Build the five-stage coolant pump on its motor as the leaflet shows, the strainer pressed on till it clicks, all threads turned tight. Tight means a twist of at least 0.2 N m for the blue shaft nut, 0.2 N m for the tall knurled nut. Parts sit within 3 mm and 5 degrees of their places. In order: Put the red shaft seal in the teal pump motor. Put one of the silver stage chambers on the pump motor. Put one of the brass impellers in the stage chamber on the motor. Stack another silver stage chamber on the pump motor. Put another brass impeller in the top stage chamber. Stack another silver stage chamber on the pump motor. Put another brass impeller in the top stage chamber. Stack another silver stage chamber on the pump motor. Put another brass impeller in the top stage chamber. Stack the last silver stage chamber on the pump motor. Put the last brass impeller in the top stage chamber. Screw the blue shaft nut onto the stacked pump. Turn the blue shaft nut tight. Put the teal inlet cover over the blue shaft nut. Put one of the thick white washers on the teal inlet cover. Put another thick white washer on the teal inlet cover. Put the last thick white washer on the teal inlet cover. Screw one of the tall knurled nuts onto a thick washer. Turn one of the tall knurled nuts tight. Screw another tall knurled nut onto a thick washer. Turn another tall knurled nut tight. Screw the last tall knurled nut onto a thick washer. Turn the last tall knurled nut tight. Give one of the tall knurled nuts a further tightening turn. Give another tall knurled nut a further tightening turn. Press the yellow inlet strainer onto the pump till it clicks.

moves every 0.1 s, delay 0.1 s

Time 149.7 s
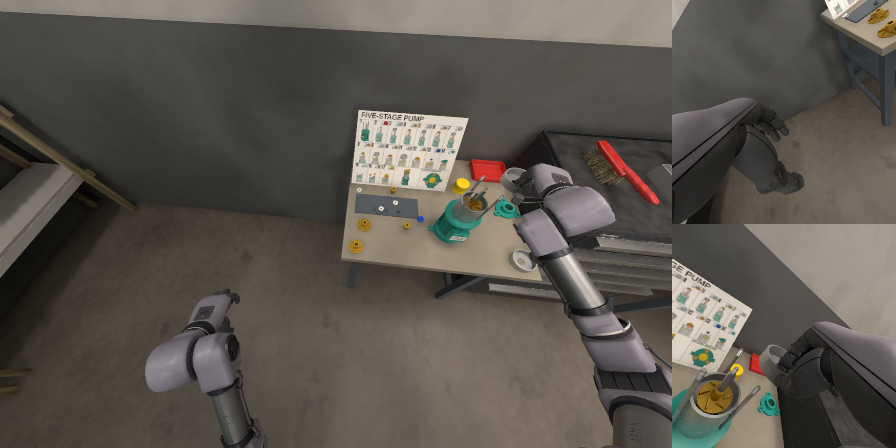C561 R620621346514592536533461586000t515542623i521555625m505554625r488543556l472540551e625618233 L427664269495600498513499401059t515490625i524416626m505416625r486415622l464416609e462652182

R474502499502491500500
R480504499502493500500
R487506500501495500500
R494505500t506534481m500480487
hold
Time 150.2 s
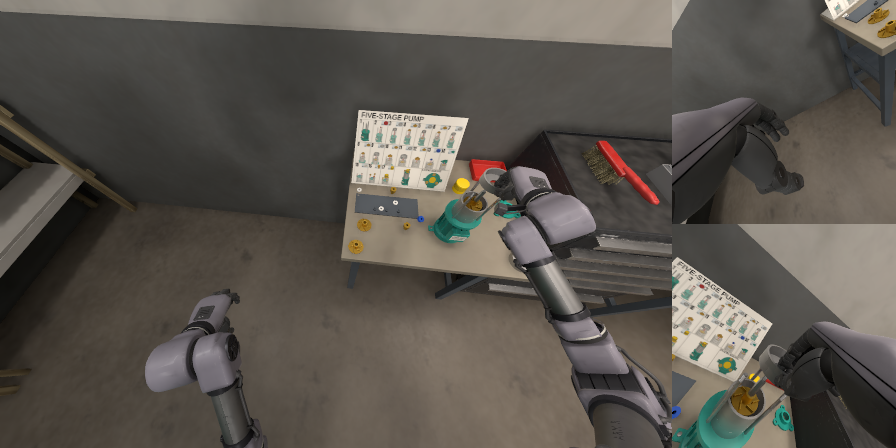C561 R609624345510591540522459589000t515542623i521555625m505554625r488543556l472540551e621623232 L427664269495600498513499401059t515490625i524416626m505416625r486415622l464416609e462652182

hold
hold
hold
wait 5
R500500500
hold
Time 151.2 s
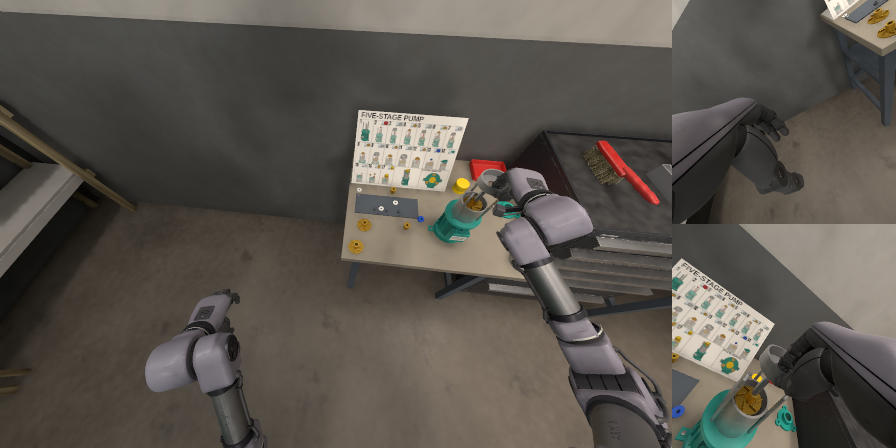C561 R609624345510591540522459589000t515542623i521554625m505554625r488543556l472540551e621623232 L427664269495600498513499401059t515490625i524416626m505416625r486415622l464416609e461652182

hold
hold
R499500500501500499500
R498502500502500499500
R497504500503500499500
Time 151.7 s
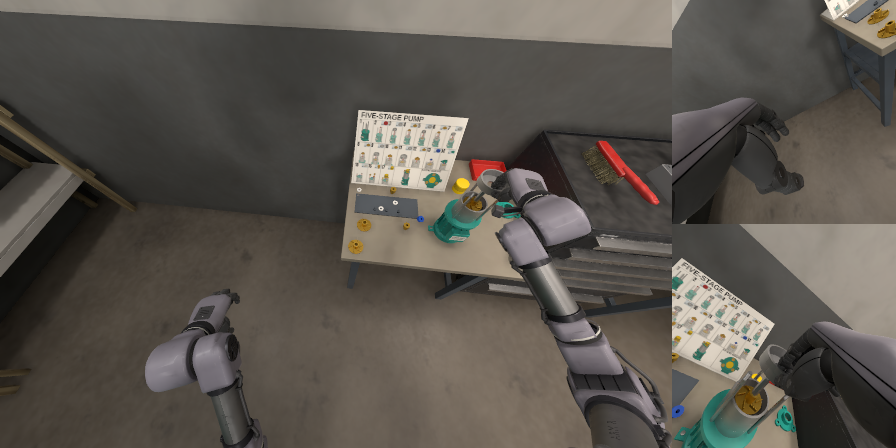C561 R609625345510591541522458588000t515542623i521554625m505554625r488543556l472540551e620624231 L427664269495600498513499401059t515490625i524416626m505416625r486415622l464416609e461652182

R497505500503500499500
R498505500
R499504501501500499500
R500503501
R500503501
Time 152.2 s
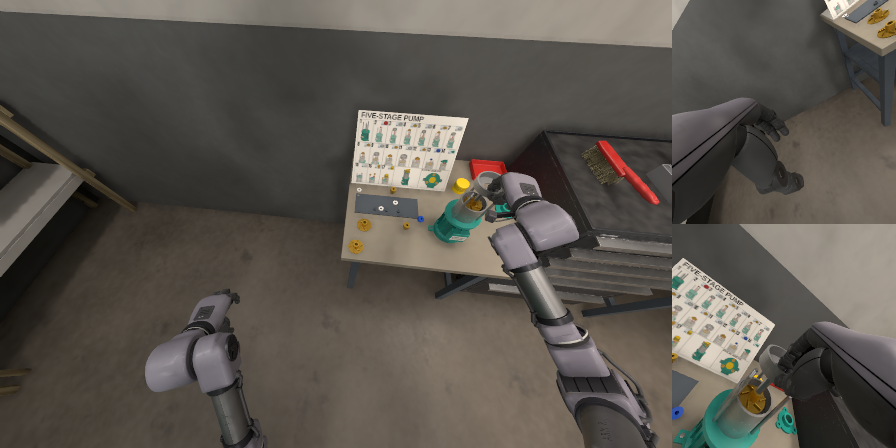C561 R608627345512590543521456587000t515542623i521554625m505554625r488543556l472540551e618627230 L427664269495600498513499401059t515490625i524416626m505416625r486415622l464416609e461652182

R500504500501500500500
R500504500
R500504500
R500503500
R500502500
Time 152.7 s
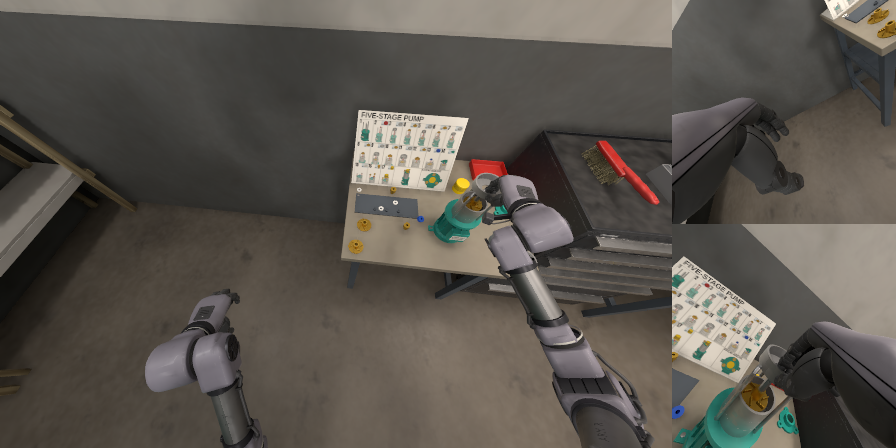C561 R608630345512589543521455587000t515542623i521554625m505554625r488543556l472540551e617628229 L427664269495600498513499401059t515490625i524416626m505416625r486415622l464416609e461652182

Rt505533482
hold
hold
R500506500
R500514500
R500522500
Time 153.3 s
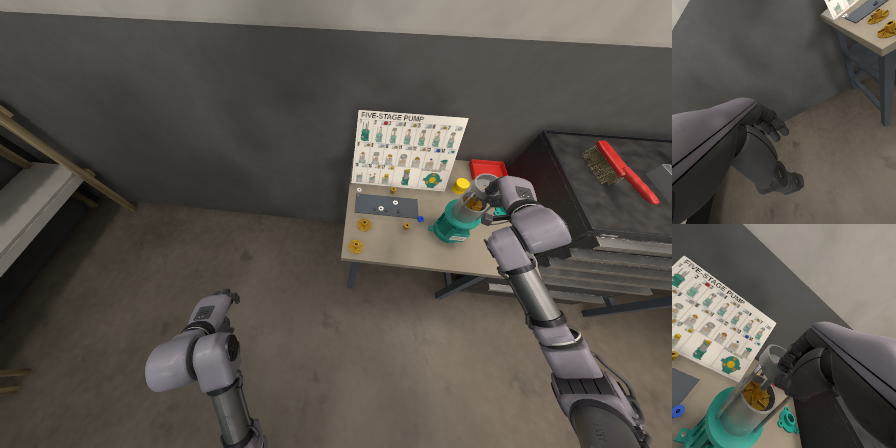C561 R608631345512589543521455587000t515541623i521554625m505554625r488543556l472540551e616629229 L427664269495600498513499401059t515490625i524416626m505416625r486415622l464416609e461652182

R500526500
R500525500
R500521500
R500515500
R501510500
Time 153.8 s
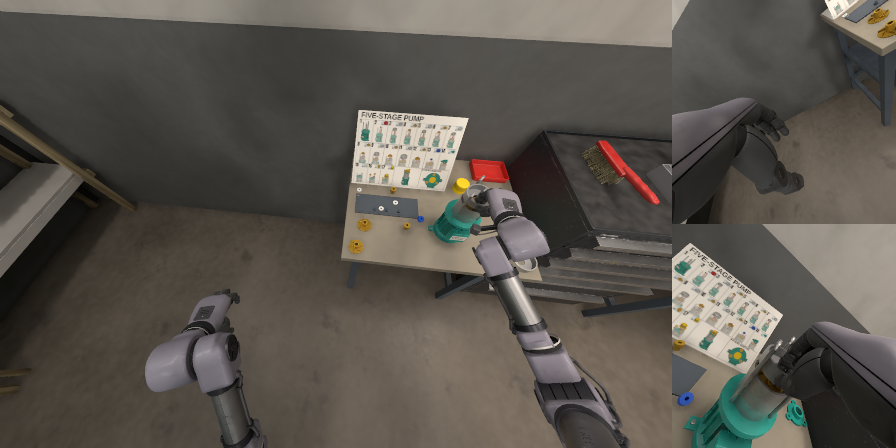C561 R608644345511589543521455587000t515541623i521554625m505554625r488543556l472540551e610635226 L427664269495600498513499401059t515490625i524416626m505416625r486415622l464416609e462652182

hold
hold
R500501500i498477488
hold
Rt504525488i499482492m500484491
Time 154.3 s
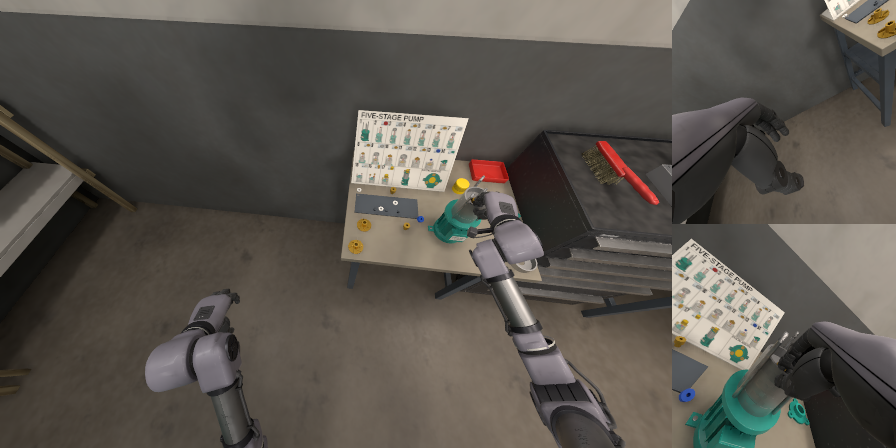C561 R608646345512589544521455587000t515542623i521554625m505554625r488543556l472540551e609636225 L427664269495600498513499401059t515490625i524416626m505416625r486415622l464416609e461652181

Rt501509497i500494498m500494497
R500501500t500499500i500501500m500501500
hold
Rt500499500
Ri500500499m500500499
Rt500497499i500502499m500502499
Rt500494500i500505499m500505499r500499503l500499502
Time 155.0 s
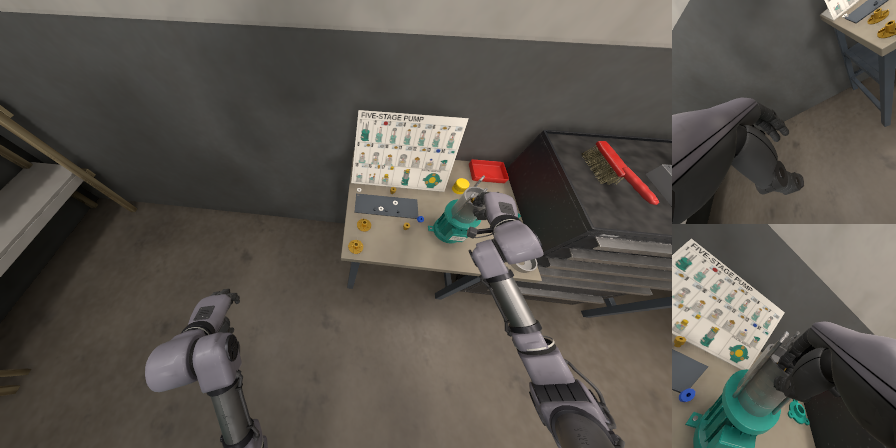C561 R608646345512589544521455587003t515539623i521557625m505557625r488543556l472540551e609636225 L427664269495600498513499401059t515490625i524416626m505416625r486415622l464416609e461652181

Rt500493501i500505500m500506500r500499505l500499504
Rt500496501i500502500m500503500r500499505l500499505
R500499500i500500501r500499505l500499505
R500493500m500499500r500499505l500499504
R500485500r500499504l500499503
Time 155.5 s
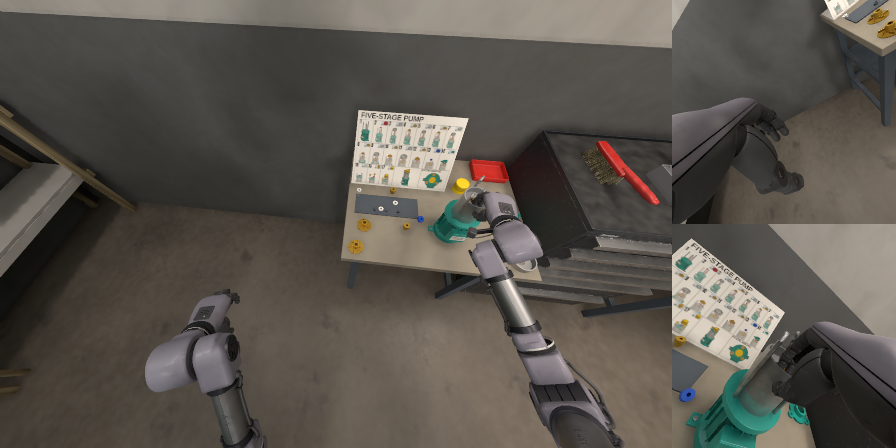C561 R608646345512589544521455587014t515533624i522562625m505562625r489541563l473538557e610635225 L427664269495600498513499401059t515490625i524416626m505416625r486415622l464416609e461652181

R500476500
R500471500
R500470500
R500473500499500500500
R500478500
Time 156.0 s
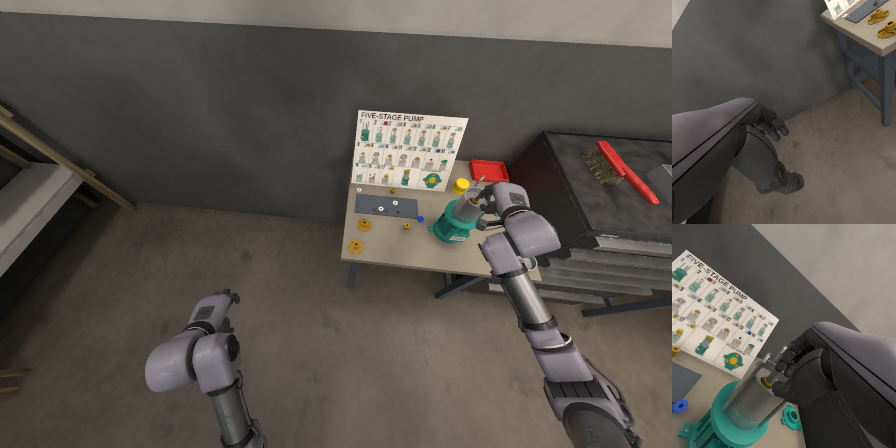C561 R608633345512589544521455587013t515533624i522561626m505561625r489540566l473538559e616629228 L427664269495600498513499401059t515490625i524416626m505416625r486415622l464416609e461652181

R500485500
R500493500
hold
hold
hold
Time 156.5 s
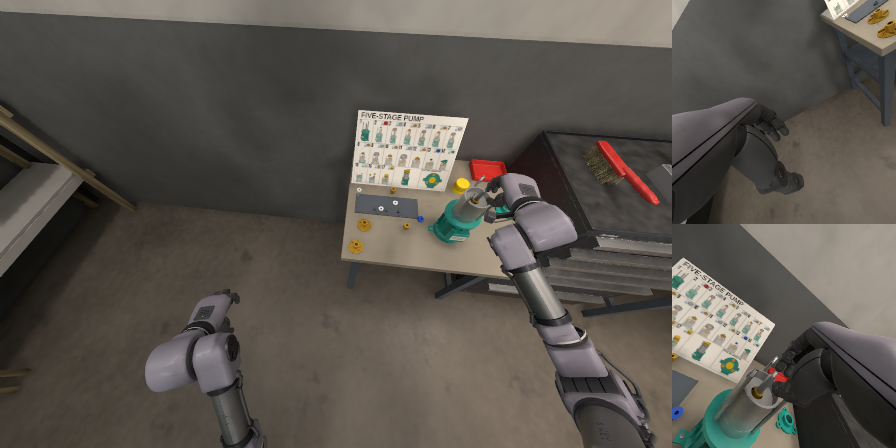C561 R608628345512590543521455587013t515533624i522561626m505561625r489540566l473538559e618627230 L427664269495600498513499401059t515490625i524416626m505416625r486415622l464416609e461652181

Rt500499501i500502500m500499500
Rt500490503i501513503m500494496
Rt500474503i503528503m500482476
Rt500463499i503536499m500485461
Rt501467496i503528496m500493461
Rt500480496m500499478
hold
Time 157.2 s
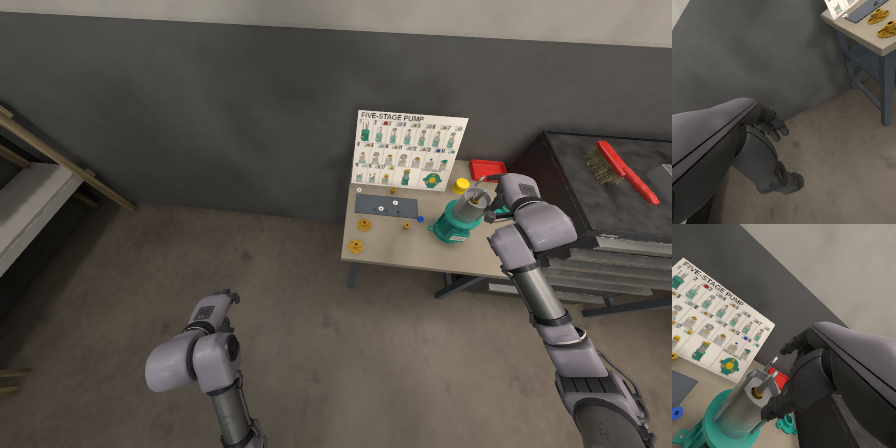C561 R608628345512589543521455587065t515493624i525601626m505544581r489540566l473538559e618627230 L427664269495600498513499401059t515490625i524416626m505416625r486415622l464416609e461652181

Rt500497499m500500495
hold
R497502501t500503501i500497501
R491505502499501501500t500506501i499493500
R483510503498502502500t500509501i499490500
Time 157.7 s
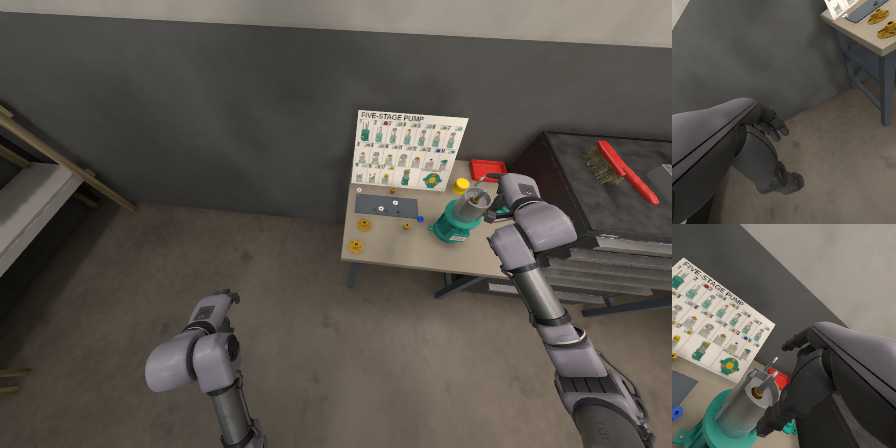C561 R607628346512590543521456587068t515489623i525601626m505543574r489540566l473538559e615630231 L427664269495600498513499401059t515490625i524416626m505416625r486415622l464416609e461652181

R475516505496502503500t500510500i499490499
R469521507495503503500t500510500i499491500
R462525508494503504500t500511500i499491500
R458528508494504505500t500511500i499490500
R457530508494504505500t500511500i499490500
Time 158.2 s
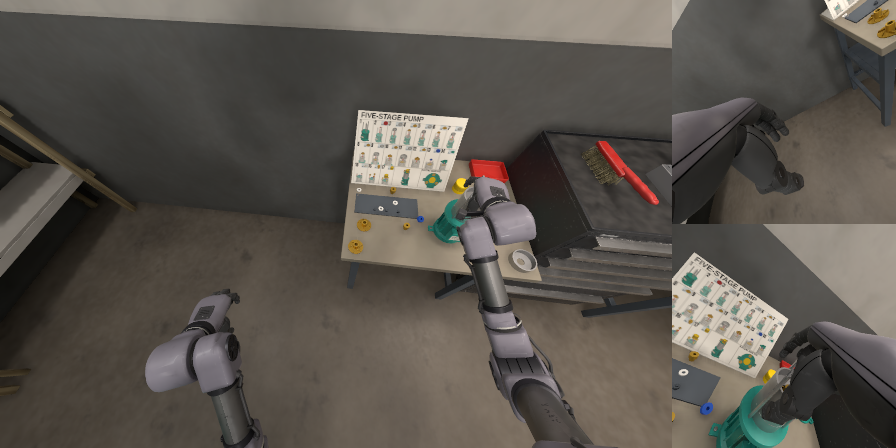C561 R591639348507593535528464589043t515506624i524584626m505543574r489540566l473538559e584644240 L427664269494600498513499401059t515490625i524416626m505416625r486415622l464416609e462652182

R457531509494504505500t500511500i499489500
R458531509494504505500t500510500i500495500
R457533509494504505500t500507500i500495500
R458533508494504505500t500505499i499490498m500500499
R457533508494505505500t500498500i500499500m500500501
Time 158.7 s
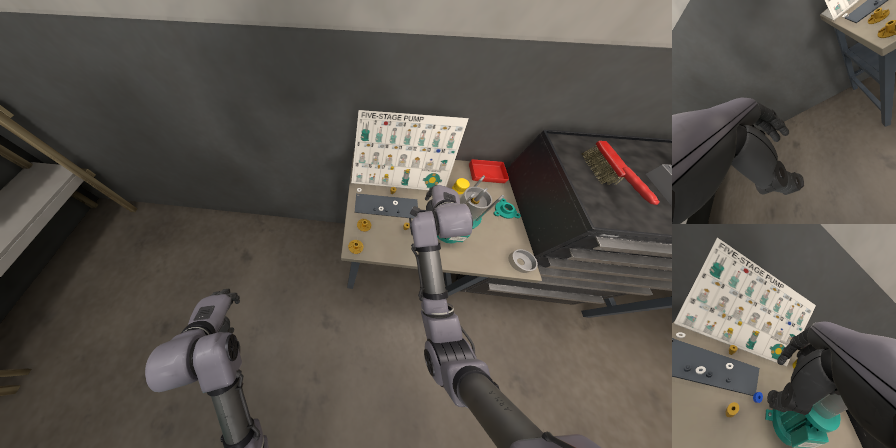C561 R569656352501597524537478590022t515521624i523572626m505544574r489540566l473538559e556647245 L427664269494600498513499401059t515490625i524416626m505416625r486415622l464416609e462652182

R459532509495505506500t500500501i500501500m500500501
R458533509495504506500t500508499i499493499m500500499
R460533508495504506500t501522495i498479494m500500497r500500497l500500498
R460532507496505506500t500499500i500503501m500500501r500500501l500500501
R463529507496504505500m500500501l500500501
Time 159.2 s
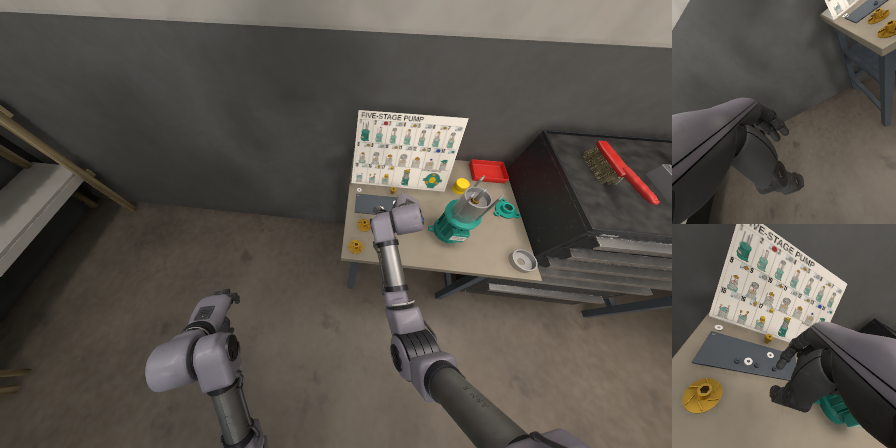C561 R546673356492599514547491588001t516534622i521556622m505544572r489540564l473538558e539643248 L427664269494600498513499401059t515490625i524416626m505416625r486415622l464416609e462652182

R469524506497503504500i501513503
R475520505497503504500
R482514504498503503500
R487510503499502502500
R493506501
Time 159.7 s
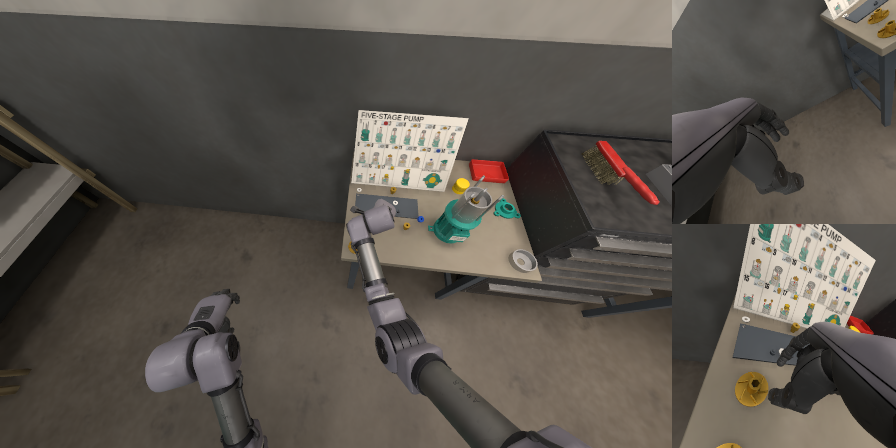C561 R532684359487599510552499585020t515522624i523571626m505544574r489540566l473538559e533639252 L427664269495600498513499401059t515490625i524416626m505416625r486415622l464416609e462652181

R497503500499500501500
hold
hold
hold
hold
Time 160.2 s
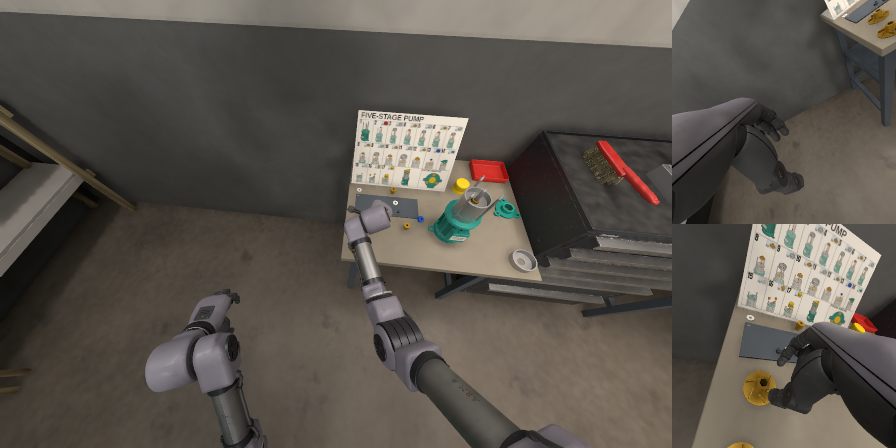C561 R531685359485599509552500585020t515522624i523571626m505544574r489540566l473538559e533639252 L427664269495600498513499401059t515490625i524416626m505416625r486415622l464416609e461652181

hold
R498505501
R496511503
R495515504501499500500
R496516504
R497517502
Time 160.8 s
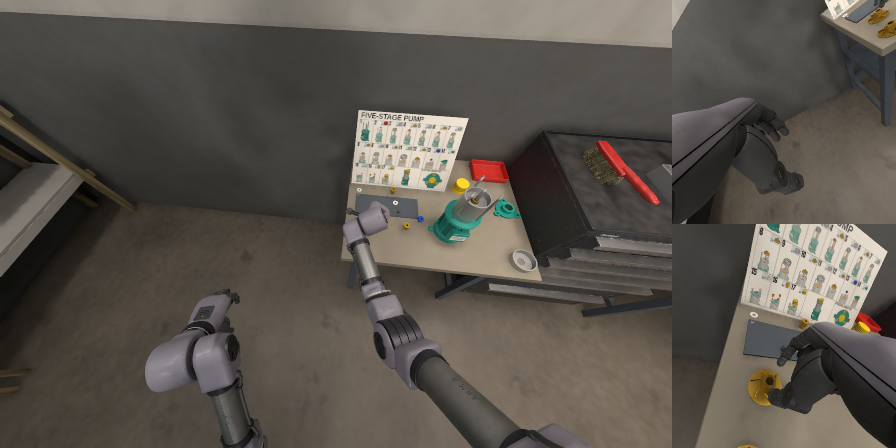C561 R529691360485599509552500586020t515522624i523571626m505544574r489540566l473538559e533638254 L427664269495600498513499401059t515490625i524416626m505416625r486415622l464416609e461652181

R498514501t500503500i500498500
R499512501t500507500i500494500
R500509500t500509500i499491500
R500505500t500505500i500494500
Rt500504500i500494500
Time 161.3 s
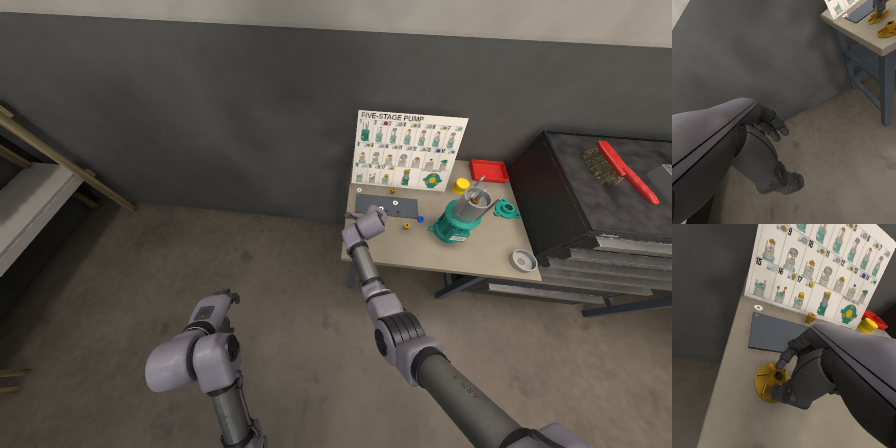C561 R528696361485598510552499586010t515529624i522564626m505544574r489540566l473538559e534637255 L427664269495600498513499401059t515490625i524416626m505416625r486415622l464416609e461652181

Rt500503499i499495499r500500499
Rt501511497i499488496m500500498r500500497l500500498
Rt502519493i499482492m500500497
Rt503521493i499481492m500500497r500500497l500500497
Rt503522493i498480492m500500497r500500497
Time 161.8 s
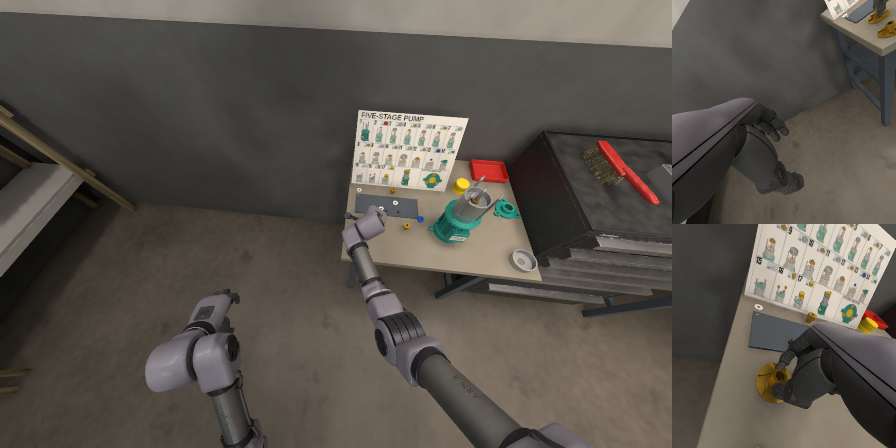C561 R528697361485598510552499586006t513531624i522560625m505544571r489540563l473538557e534637255 L427664269495600498513499401059t515490625i524416626m505416625r486415622l464416609e461652181

Rt504522493m500500497r500500497l500500498
Rt505521493m500500497r500500497l500500498
Rt506521493m500500497r500501497l500500498
R500499500
R501493500i498480491m500500497r500501497l500501498
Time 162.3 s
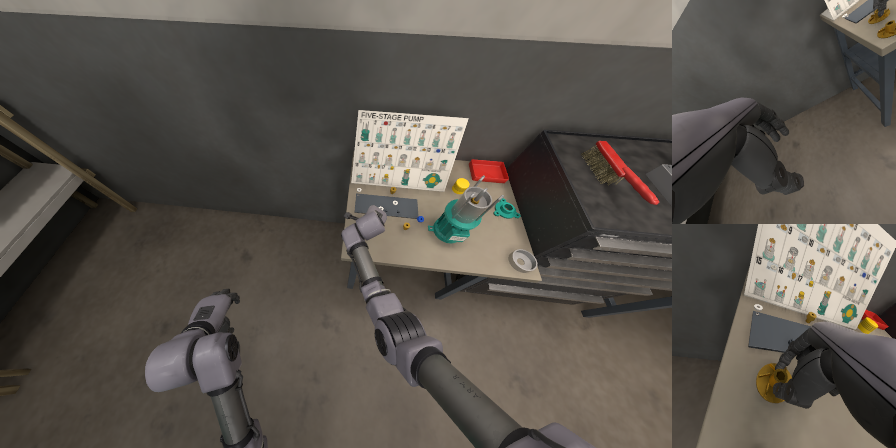C561 R528696361485598510552499586005t513531624i522560625m505544567r488541558l473538554e534638255 L427664269495600498513499401059t515490625i524416626m505416625r486415622l464416609e461652181

R501486500
R504480500500499500500
R509477500500498500500t506521493m500501498r500501499l500501498
R518474500500497500500
R525471499500496500500
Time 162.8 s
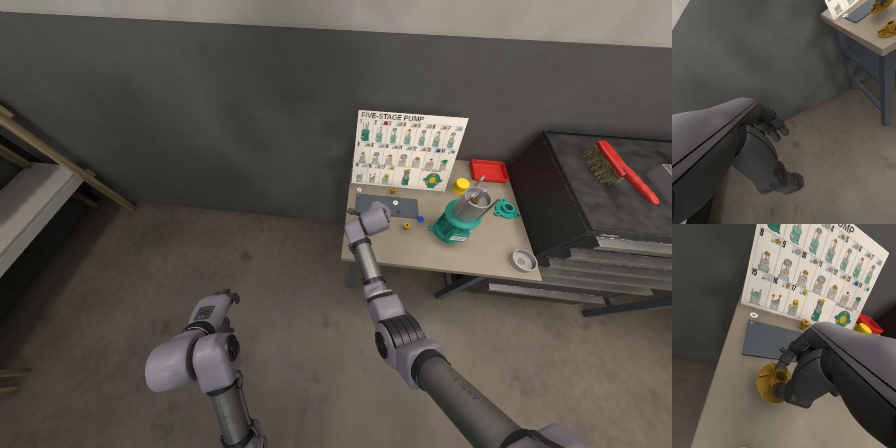C561 R532686360485598509550499587006t513531624i522560625m505545563r488543556l472539551e535639253 L427664269495600498513499401059t515490625i524416626m505416625r486415622l464416609e461652181

R532467498500495500500
R535464498499494500500
R537461498499494500500
R539460499500494500500t506522492l500501500
R539461498500494500500
